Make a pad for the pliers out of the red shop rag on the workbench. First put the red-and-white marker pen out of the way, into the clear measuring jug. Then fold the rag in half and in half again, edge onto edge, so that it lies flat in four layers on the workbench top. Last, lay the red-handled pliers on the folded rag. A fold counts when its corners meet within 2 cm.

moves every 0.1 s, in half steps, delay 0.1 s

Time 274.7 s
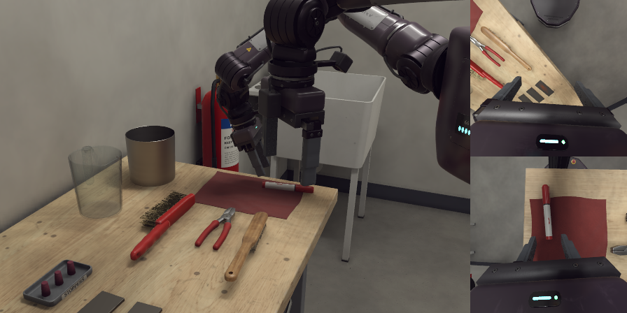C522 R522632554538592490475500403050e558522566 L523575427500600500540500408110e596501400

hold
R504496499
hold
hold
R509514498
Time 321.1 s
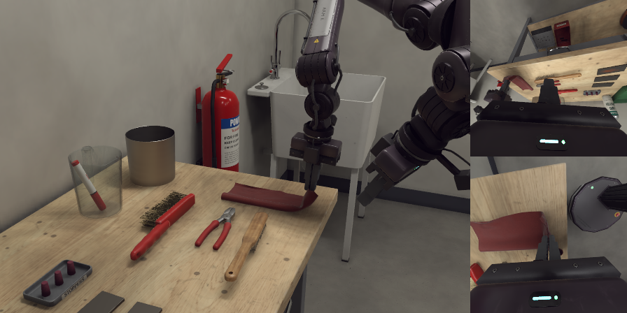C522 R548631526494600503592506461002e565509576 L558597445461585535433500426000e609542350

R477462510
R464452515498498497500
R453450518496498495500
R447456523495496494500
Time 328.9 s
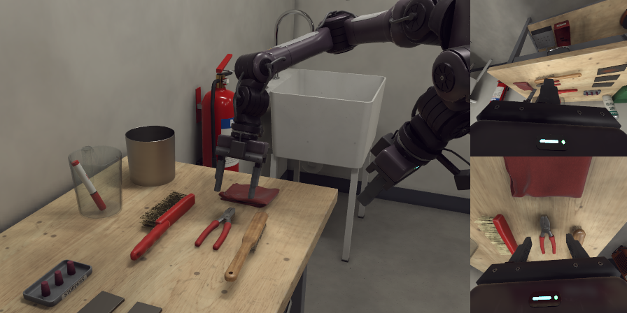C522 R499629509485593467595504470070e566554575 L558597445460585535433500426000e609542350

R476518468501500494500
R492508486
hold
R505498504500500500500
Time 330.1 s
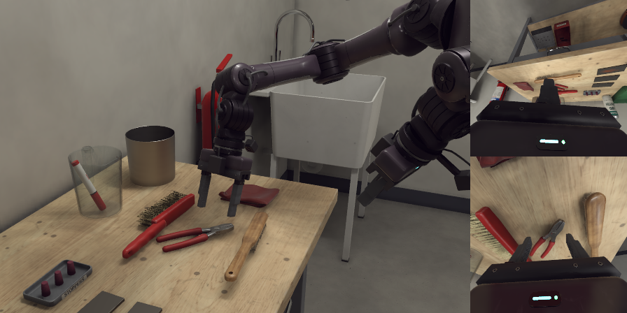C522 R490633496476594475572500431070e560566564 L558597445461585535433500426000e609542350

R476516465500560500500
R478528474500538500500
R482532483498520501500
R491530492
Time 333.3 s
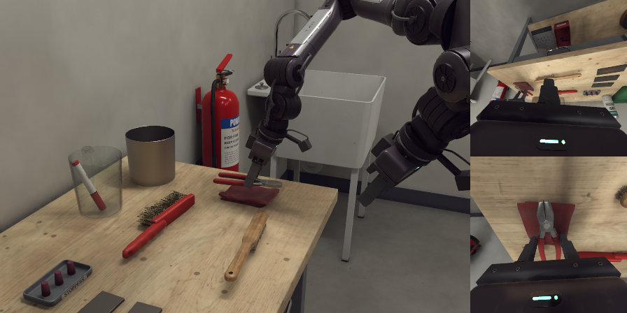C522 R512636540467594510470500405048e571525583 L558597445461585536433500426000e609542350

R504528499
R504518499
R504508499
hold
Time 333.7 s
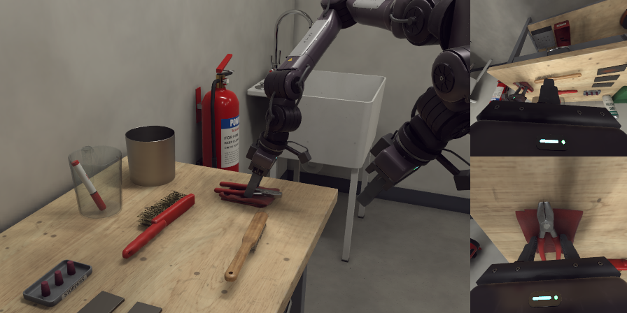C522 R513641540467594510470500405047e571529583 L558597445461585536433500426000e609542350

hold
hold
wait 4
R503498498500500500519
hold
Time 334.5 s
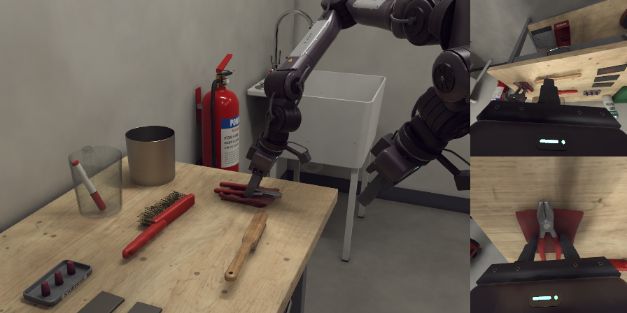C522 R513641540467594511470500405047e571530583 L558597445461585536433500426000e609542350

hold
hold
hold
hold
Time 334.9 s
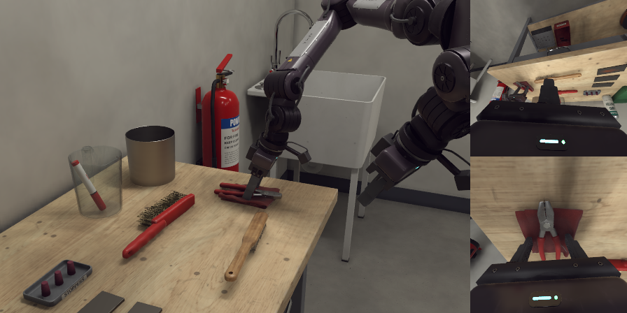C522 R512641540467594510470500405066e571530583 L558597445461585536433500426000e609542350

R507488500
R513470498
R520448493
R526432491
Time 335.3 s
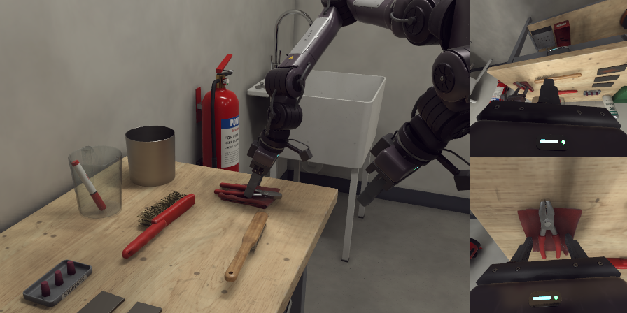C522 R514636540467594511470500405066e572523583 L558597445461585535433500426000e609542350

R528424491
R528424491
R527434492
R522450496
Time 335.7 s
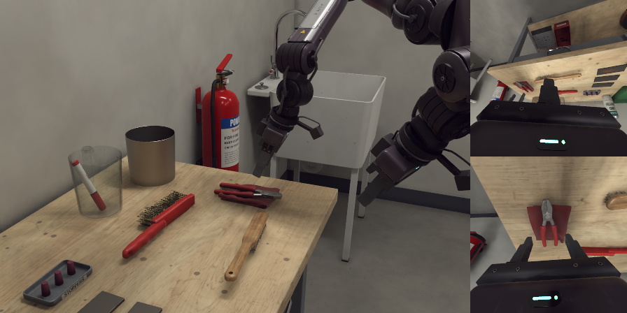C522 R519620538467594511470500405066e575507581 L558597445461585536433500426000e609542350

R513468498
R506486498
hold
hold
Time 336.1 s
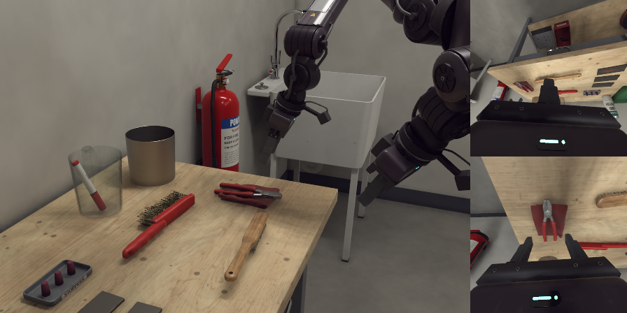C522 R522615538467594510470500405066e577503580 L558597445461585536433500426000e609542350

hold
L503498498500500500540
L503498498500500500540
L503498500500500500540
L503500500500500500540
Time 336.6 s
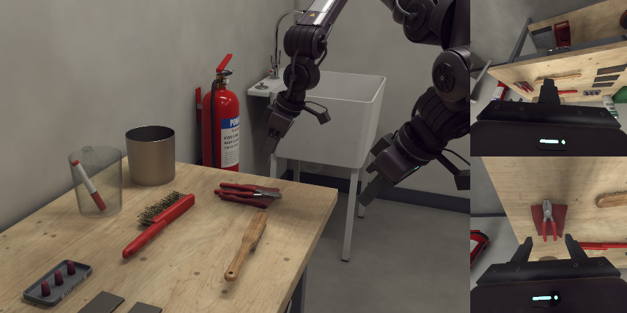C522 R522615537467594510470500405066e577503580 L558597445461585535433500426000e609542350

L503500498500500500540
L503500498500500500540
L504498499500500500528
hold
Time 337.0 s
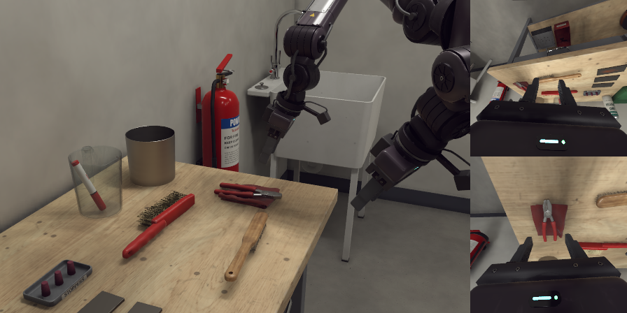C522 R522615538467594510470500405066e577503580 L558597445461585535433500426053e609542350

hold
hold
hold
hold
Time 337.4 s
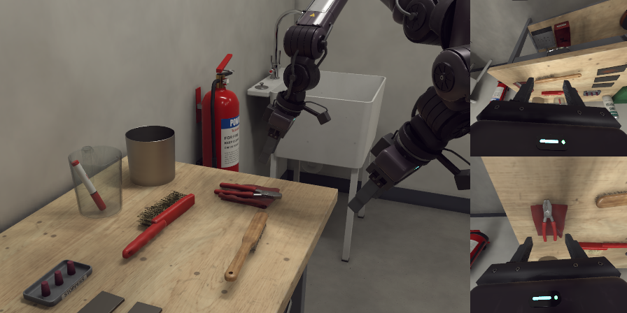C522 R522615538467594510470500405066e577503580 L558597445461585535433500426060e609542350

hold
hold
hold
hold
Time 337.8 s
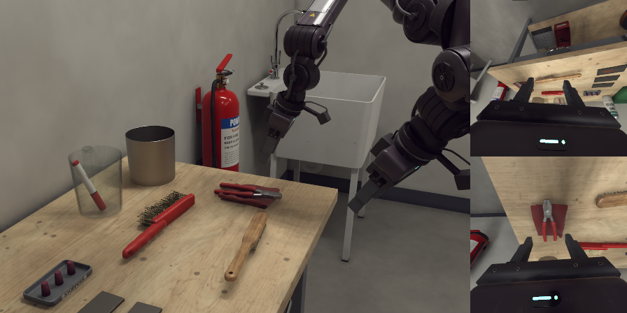C522 R522615538467594510470500405066e577503580 L558597445461585535433500426060e609542350

done
